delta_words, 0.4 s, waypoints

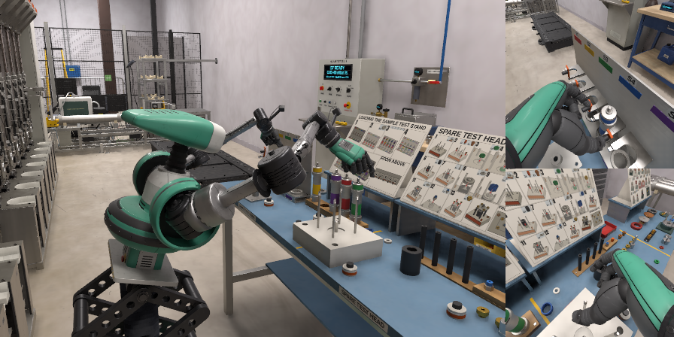R 347 326 1235, 34 86 38, 75 0 -67, 51, tips 15 1 125, 15 92 125, 6 43 74, -10 40 66, -21 39 59. L 132 359 1825, 54 83 12, 22 -1 -98, 38, tips 15 -10 124, 15 -83 126, 6 -44 73, -10 -40 63, -22 -40 57. Base. Camera 1407, 0 25 97, 100 0 0

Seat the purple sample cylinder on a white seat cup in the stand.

R right 1 down 1 tipaway 0 open 1i500501500m500500499r500500500l500500499 L right 75 up 11 near 148 cw 10 tipleft 2 close 1t500500500i500499500m500500501r500500503l501501503 B500500500
